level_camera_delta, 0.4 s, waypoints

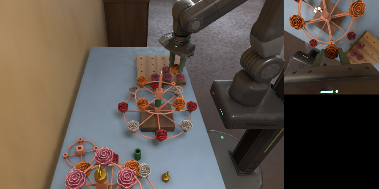R 150 481 688, 0 100 0, -66 0 75, 39. Base. Camera 727, 1 68 73, 100 -2 0

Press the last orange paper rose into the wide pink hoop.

R499547500499500500499 B500500500
